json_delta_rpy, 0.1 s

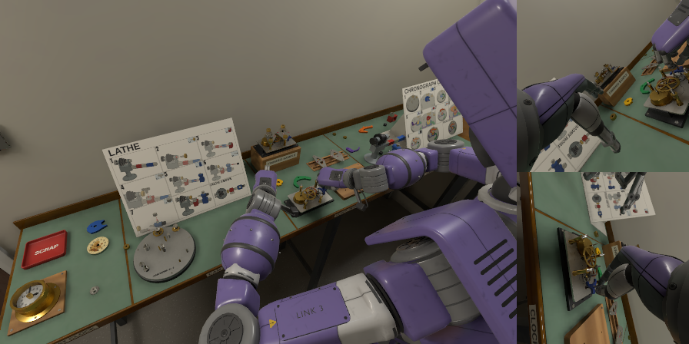R 490 -13 68, 44 -32 -84, 73 67 13, 0, tips 15 37 124, 16 54 126, 6 43 72, -10 40 64. L 527 205 117, 42 -19 -89, -75 48 -45, 96, tips 15 12 123, 24 -105 124, 6 -106 125, -10 -40 66. Base. Camera 31 498 713, 66 -34 -67, -46 -89 0

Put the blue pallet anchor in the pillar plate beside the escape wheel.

{"right": {"position": {"x": 0.2, "y": -0.1, "z": -0.3}}}
